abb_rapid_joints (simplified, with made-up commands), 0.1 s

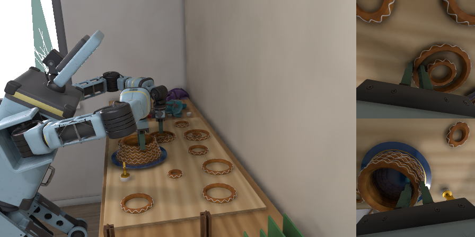R joints 136 26 -96 108 -77 87 71, 449 -69 99, 0 0 -100, 18 -98 0, 24. L joints 128 45 -103 90 -84 83 39, 567 273 25, 0 0 -100, -9 -100 0, 17. Torso joints 358. Base. Camera 410 -1366 652, 14 94 -32, 99 -16 -4
T_ROB_R: MoveAbsJ [135.8,25.5,-95.6,108.3,-76.7,86.9,71.5], v10, fine, tool0;
T_ROB_R: g_MoveTo 24.1;
T_ROB_L: MoveAbsJ [128.4,44.6,-102.6,90.1,-84.3,83.2,39.3], v10, fine, tool0;
T_ROB_L: g_MoveTo 16.9;
Set_torso [357.8];
Set_base [0.0,0.0,0.0];

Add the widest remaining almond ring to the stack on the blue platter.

T_ROB_R: g_MoveTo 31.1;
T_ROB_L: g_MoveTo 12.9;
